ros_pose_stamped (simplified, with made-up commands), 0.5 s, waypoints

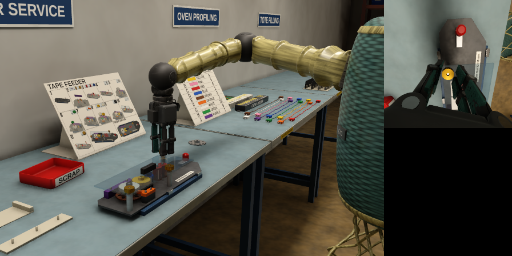R 676 -252 94, -1 0 -100, -67 74 1, 31. Base. Camera 550 985 488, 3 -97 -25, -100 -3 2
pose: {position: {x: 0.6762, y: -0.2515, z: 0.0938}, orientation: {x: 0.361, y: -0.933, z: -0.002, w: 0.002}}
gripper: {position: 0.0306}
base: {forward: 0.0000, left: 0.0000, turn_left: 0.000}

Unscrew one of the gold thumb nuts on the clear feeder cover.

pose: {position: {x: 0.6760, y: -0.2512, z: 0.0937}, orientation: {x: -0.142, y: -0.990, z: 0.000, w: 0.002}}
base: {forward: 0.0001, left: 0.0000, turn_left: 0.001}
